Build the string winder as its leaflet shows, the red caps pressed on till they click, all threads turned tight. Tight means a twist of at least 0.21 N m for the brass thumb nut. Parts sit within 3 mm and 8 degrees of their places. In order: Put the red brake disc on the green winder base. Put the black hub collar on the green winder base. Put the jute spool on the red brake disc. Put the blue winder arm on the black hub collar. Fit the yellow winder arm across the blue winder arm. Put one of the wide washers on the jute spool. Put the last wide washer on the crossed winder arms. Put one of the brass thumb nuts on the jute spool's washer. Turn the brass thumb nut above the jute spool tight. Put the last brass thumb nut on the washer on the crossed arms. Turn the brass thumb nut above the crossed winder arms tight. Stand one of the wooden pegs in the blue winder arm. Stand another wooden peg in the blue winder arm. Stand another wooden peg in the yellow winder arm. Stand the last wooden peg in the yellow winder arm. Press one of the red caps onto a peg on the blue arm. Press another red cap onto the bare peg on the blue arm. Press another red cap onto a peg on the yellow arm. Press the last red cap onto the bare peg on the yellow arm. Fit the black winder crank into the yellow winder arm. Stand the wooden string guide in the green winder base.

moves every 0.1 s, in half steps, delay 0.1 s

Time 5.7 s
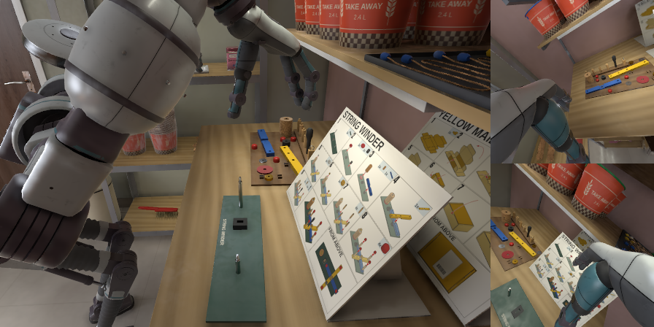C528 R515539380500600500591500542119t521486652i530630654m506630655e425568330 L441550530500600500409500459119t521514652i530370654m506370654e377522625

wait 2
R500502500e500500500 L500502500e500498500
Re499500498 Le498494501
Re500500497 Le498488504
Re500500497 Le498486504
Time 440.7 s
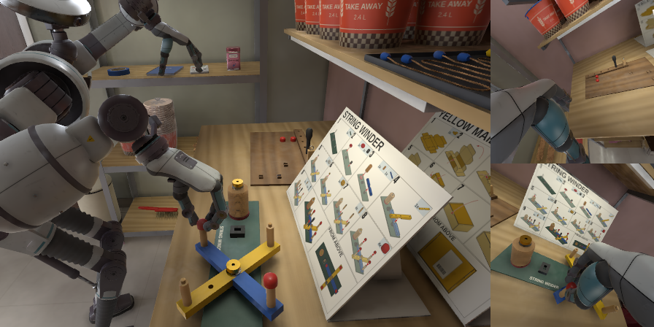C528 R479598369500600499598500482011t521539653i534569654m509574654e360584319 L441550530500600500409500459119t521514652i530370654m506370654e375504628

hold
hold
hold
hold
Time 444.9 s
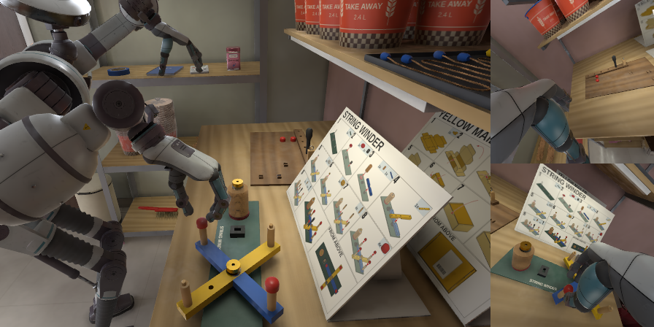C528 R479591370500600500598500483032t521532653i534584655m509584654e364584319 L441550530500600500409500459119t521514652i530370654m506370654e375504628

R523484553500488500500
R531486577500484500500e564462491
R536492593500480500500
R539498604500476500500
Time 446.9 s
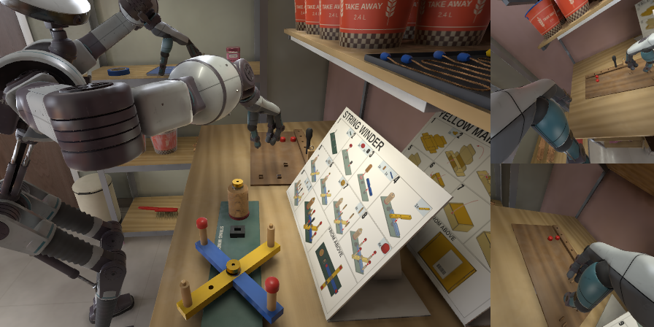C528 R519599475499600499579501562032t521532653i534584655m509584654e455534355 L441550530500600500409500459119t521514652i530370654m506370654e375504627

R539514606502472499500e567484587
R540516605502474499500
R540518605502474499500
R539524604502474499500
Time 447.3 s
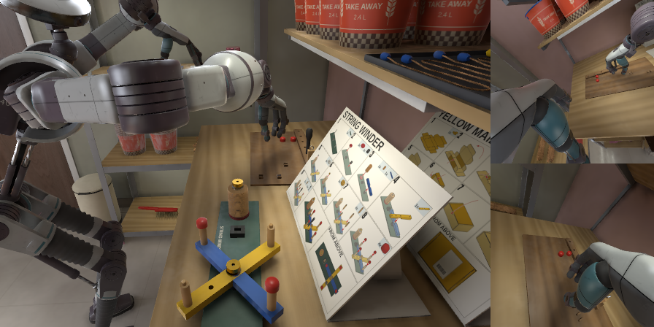C528 R527602498500600499565501576032t521532653i534584655m509584654e468530375 L441550530500600500409500459119t521514652i530370654m506370654e375504627

R540526601502474499500e548510589
R537526590502476499500e543520586
R532526578503480498500e534522574
R528526559503486498500e526522561
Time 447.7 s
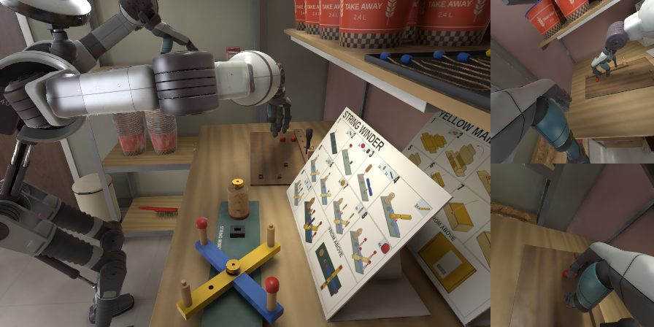C528 R534608519500600499550501587032t521532653i534584655m509584654e478533394 L441550530500600500409500459119t521514652i530370654m506370654e375504627

R521520544502490499500
R514518527502494499500
R509510518502496499500
R505506506
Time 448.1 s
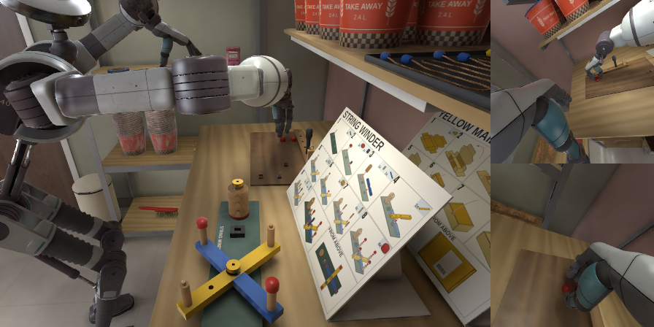C528 R538612527500600499544500590032t521532653i534584655m509584654e481536401 L441550530500600500409500459119t521514652i530370654m506370654e375504627

hold
hold
hold
hold
R501510502
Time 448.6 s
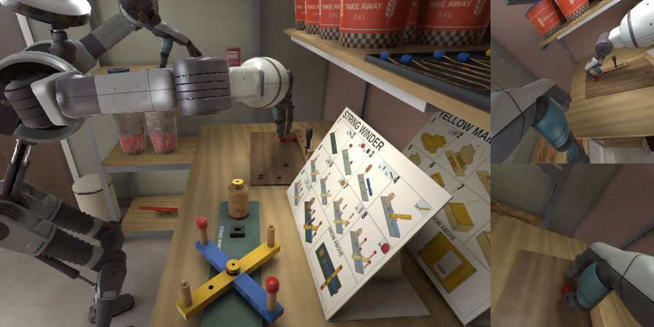C528 R538613528500600500543500590032t521532653i534584655m509584654e481536402 L441550530500600500409500459119t521514652i530370654m506370654e375504628

R501520502
R500524500
R500522500
hold
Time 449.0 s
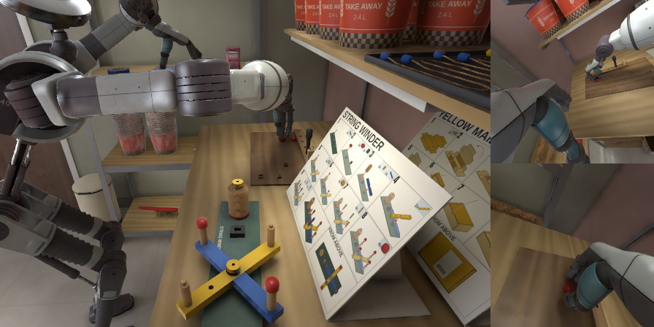C528 R538617528500600500543500590032t521532653i534584655m509584654e481538402 L441550530500600500409500459119t521514652i530370654m506370654e375504628

R500506500
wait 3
R499502498
R499506498
R500508500
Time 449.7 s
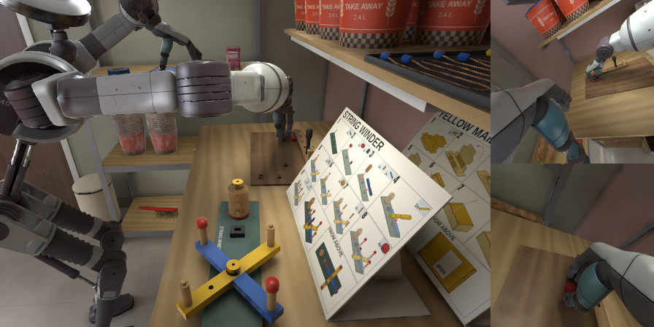C528 R538618528500600500543500590032t521532653i534584655m509584654e481538402 L441550530500600500409500459119t521514652i530370654m506370654e375504628

R500508500
R500508500
R500508500
R500500500
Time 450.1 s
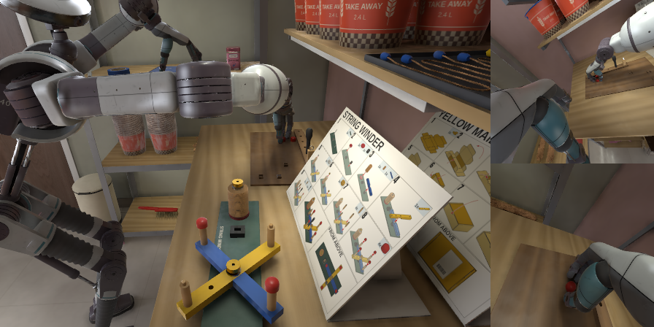C528 R538619528500600500543500590032t521532653i534584655m509584654e481539402 L441550530500600500409500459119t521514652i530370654m506370654e375504628

hold
hold
hold
hold
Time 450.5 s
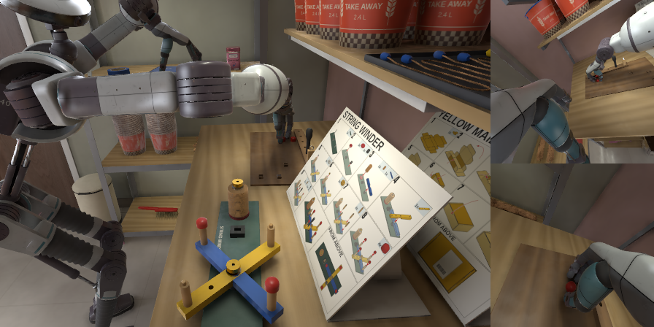C528 R538619528500600500543500590031t521532653i534584655m509584654e481538403 L441550530500600500409500459119t521514652i530370654m506370654e375504628

hold
Rt500501500i500498500m500499500
Rt500504500i500494500m500496500
hold
Rt500504500i500494499m500496500
Rt500504500i500494499m500496500
Ri500495500m500496500
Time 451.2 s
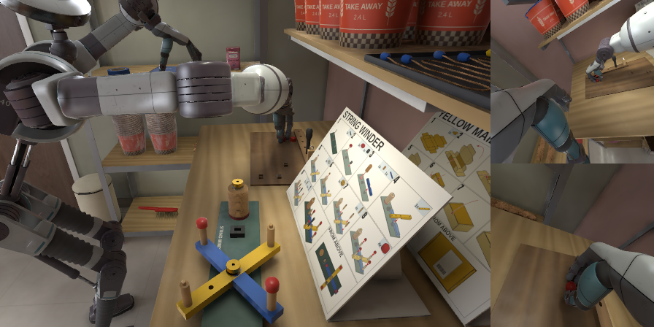C528 R538619528500600500543500590021t521536653i534576654m509579654e481538402 L441550530500600500409500459119t521514652i530370654m506370654e375504628

Rt500504500m500496500
Rt500504500i500496500m500496500
R500502500t500499500i500501500m500496500
Rt501503499i500498499m500499499
Rt501510497i499495498m500497498
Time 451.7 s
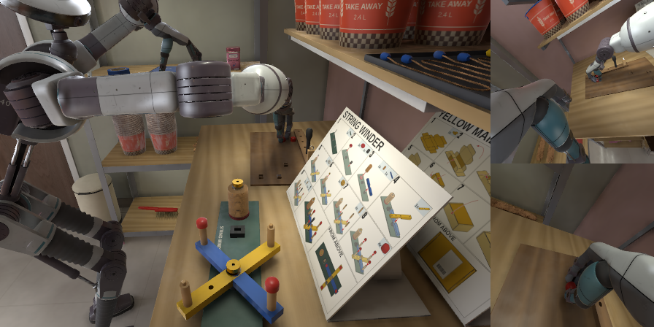C528 R538619528500600500543500590016t521538653i534574655m509575655e481538403 L441550530500600500409500459119t521514652i530370654m506370654e375504628

R500504500t502517495i499492497m500495497
Rt501513497i499494499m500496499
Rt501512497m499495499
Rt501513496i498494498m499494498
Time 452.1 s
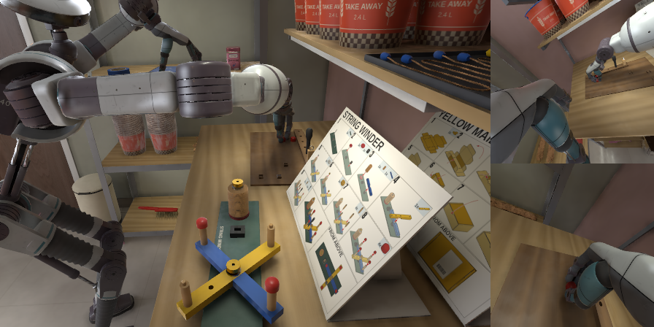C528 R538619528500600500543500590013t521540653i534573654m509575654e481538403 L441550530500600500409500459119t521514652i530370654m506370654e375504628

Rt502515495i498493497m499493497
Rt502516495i498492497
hold
hold
R500492500
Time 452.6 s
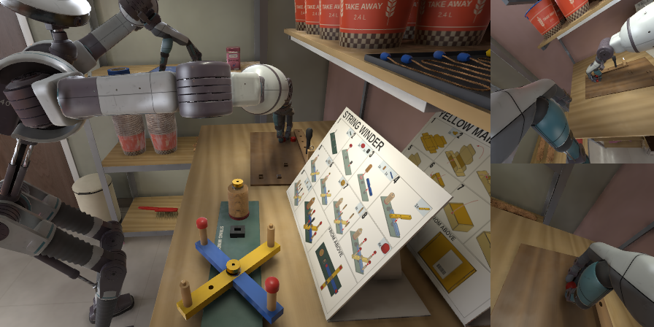C528 R538619528500600500543500590012t521540653i533572654m508575654e481538403 L441550530500600500409500459119t521514652i530370654m506370654e375504628

R500482497
R498476484
R490474465500502500500
R484468439500504500500
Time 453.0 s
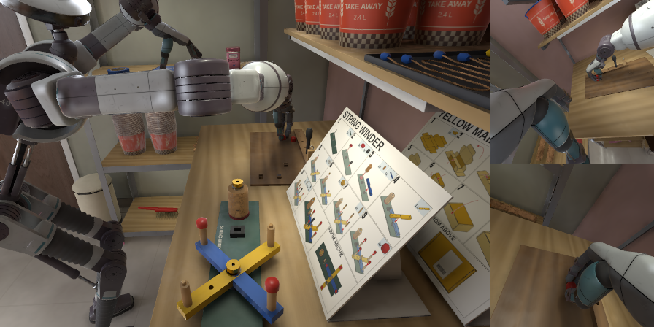C528 R537615525500600500544500590012t521540652i533572654m508575654e480536399 L441550530500600500409500459119t521514652i530370654m506370654e375504628

R478462419500506500500
R473462399501506502500e457492402
R469462388501506502500e448498393
R467466382498506501500e439504388
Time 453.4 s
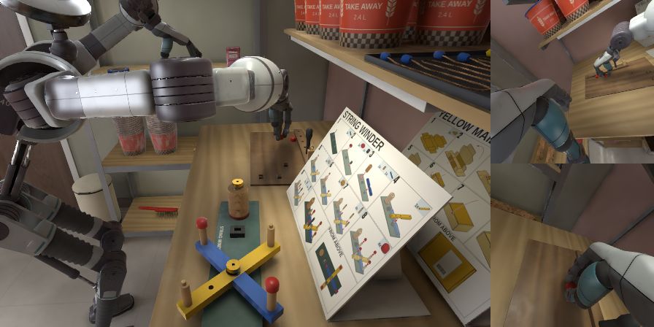C528 R532607504501600500548499588012t521540652i533572654m508575654e471534379 L441550530500600500409500459119t521514652i530370654m506370654e375504628

R464468381498506501500
R464472381
R464474381498504501500
R463476380500506503500
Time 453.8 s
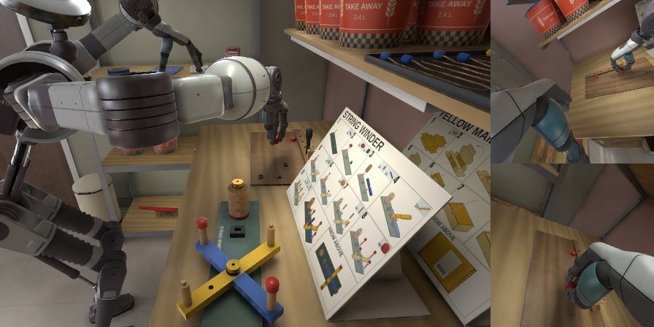C528 R525601479501600500551499586012t521540652i533572654m508575654e456536356 L441550530500600500409500459119t521514652i530370654m506370654e375504628

R463478380
R465480378498504501500
R465482378498504501500
R465482378498504501500
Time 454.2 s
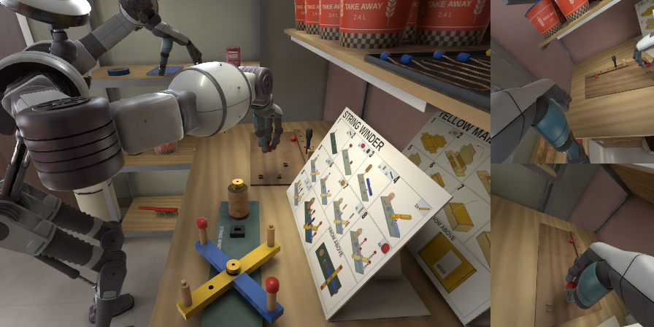C528 R517596453501600500554499584012t521540652i533572654m508575654e437543338 L441550530500600500409500459119t521514652i530370654m506370654e375504628

R465482378498504501500
R465484378500506503500
R463486377
R463488377497504502500e408546459
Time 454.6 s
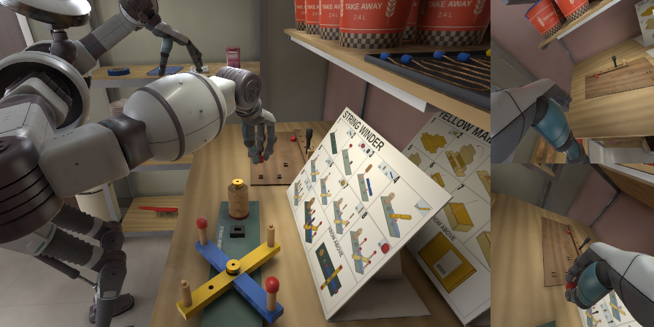C528 R510593428501600501557499582012t521540652i533572654m508575654e416555325 L441550530500600500409500459119t521514652i530370654m506370654e375504628

R463488377497504502500
R463490377498504501500
R463488377498504501500
R462492378498506501500
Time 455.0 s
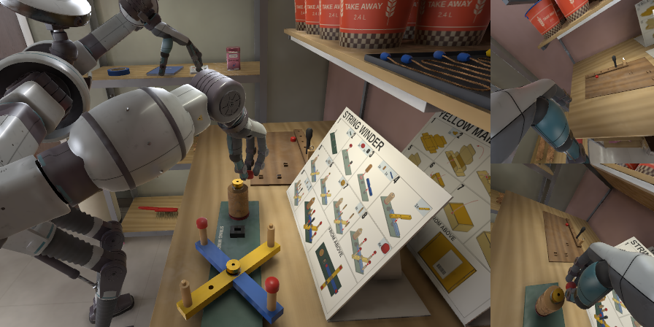C528 R502590402501600500559499581012t521540652i533572654m508575654e396565319 L441550530500600500409500459119t521514652i530370654m506370654e375504628

R459494378e421540490
R456496377498504501500e424532493
R455496378500504503500t501515496i499492497
R455500378497506502500
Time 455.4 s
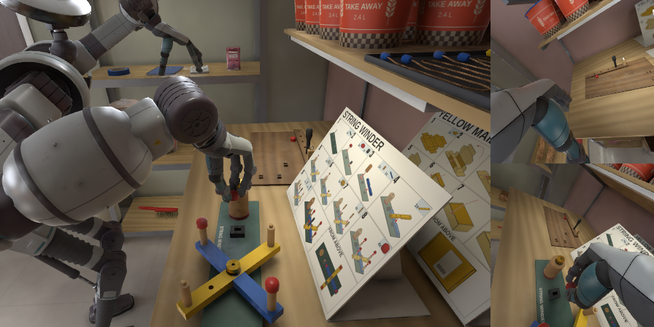C528 R493589376501600501562499579012t521540653i533572654m508575654e379574317 L441550530500600500409500459119t521514652i530370654m506370654e375504628

R455502378
R456504380498504501500e441522502
R457508384500504503500e447516503
R461512394e457512503
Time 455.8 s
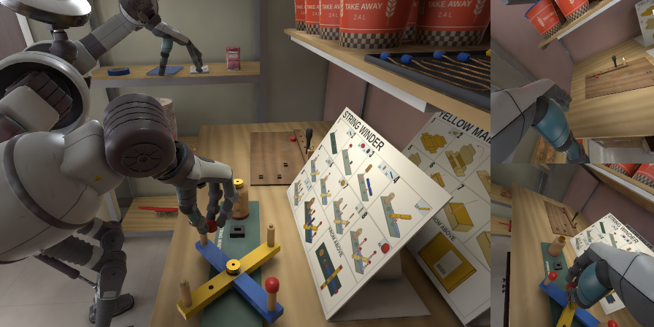C528 R483590351501600500564499577012t520540653i534572654m508575654e366580318 L441550530500600500409500459119t521514652i530370654m506370654e375504628

R468514406498502501500
R474514424
R483514442
R490512460
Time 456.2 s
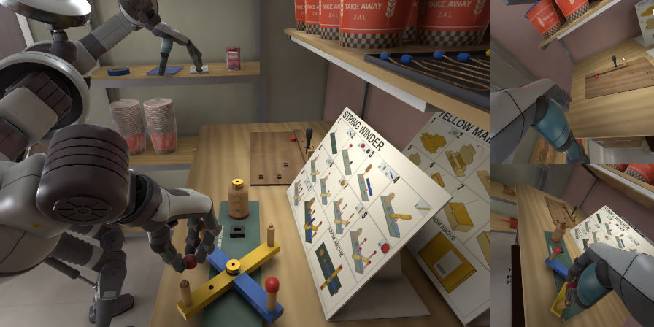C528 R478593335501600500565499576012t520540653i534572654m508575654e361583319 L441550530500600500409500459119t521514652i530370654m506370654e375504628

R495508476
R499504488
hold
hold
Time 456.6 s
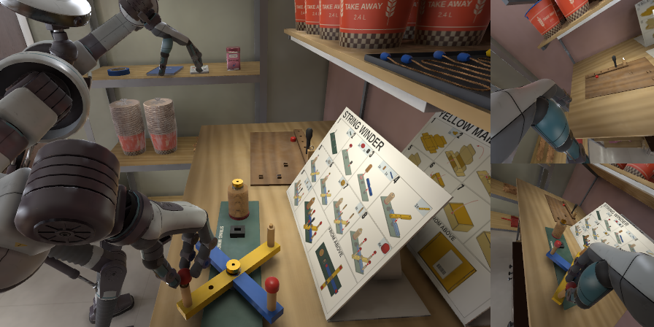C528 R477594331500600500565500576012t520540653i534572654m508575654e360583319 L441550530500600500409500459119t521514652i530370654m506370654e375504628

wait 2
R499500498
R498502497
R499504496
R499506496
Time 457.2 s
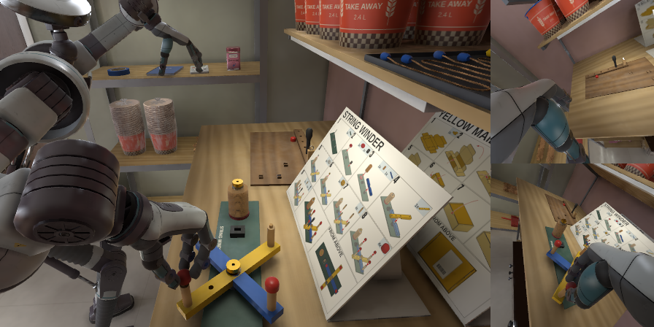C528 R477595331500600500565500576012t520540653i534572654m508575654e360583319 L441550530500600500409500459119t521514652i530370654m506370654e375504628

R500508497
R499508498
R500508500
R500510500
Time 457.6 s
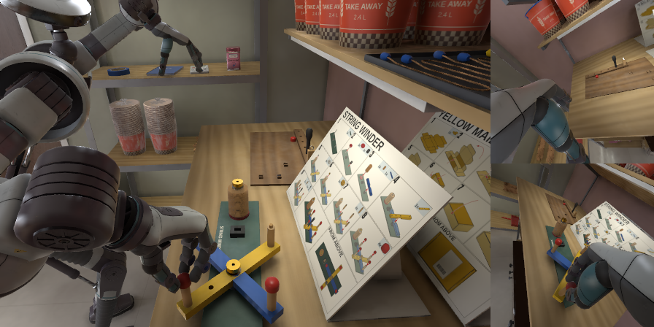C528 R477596330500600500565500576012t520540653i534572654m508575654e359583319 L441550530500600500409500459119t521514652i530370654m506370654e375504628

R500510500
R500508500
R500506500
R500500500
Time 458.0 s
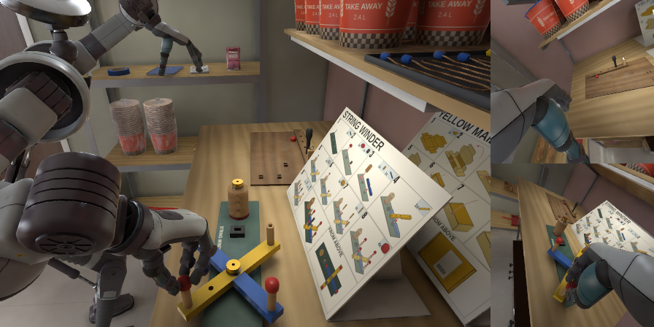C528 R477598330500600500565500576012t520540653i534572654m508575654e359584319 L441550530500600500409500459119t521514652i530370654m506370654e375504628

Rt503515495
hold
hold
hold
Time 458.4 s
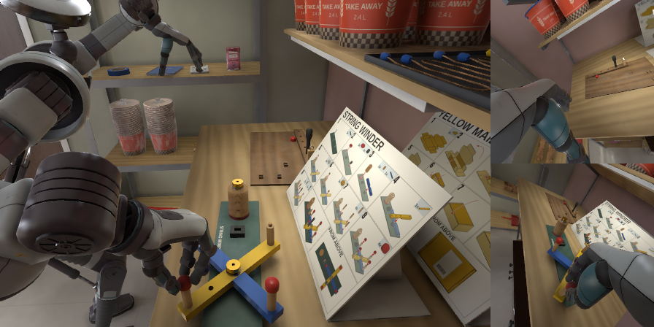C528 R477597330500600500565500576012t520541652i534572654m508575654e359584319 L441550530500600500409500459119t521514652i530370654m506370654e375504628

hold
R500504500t504523492i498488496m500490495
R499508498t505533487i497484494m500485493
R498514497
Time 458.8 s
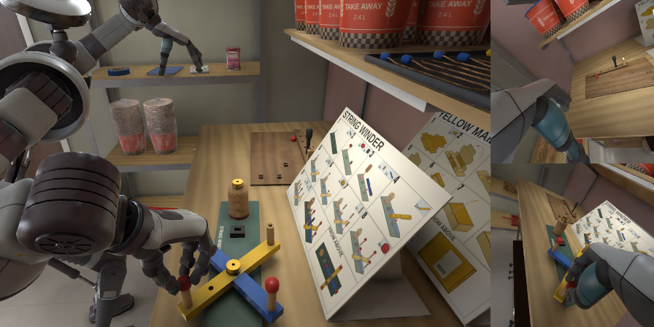C528 R476598330500600500565500576011t521541652i534571654m509574653e359584319 L441550530500600500409500459119t521514652i530370654m506370654e375504628

R498518497t505534486i497483493m499485493
R499520496
R500520497
R500522497
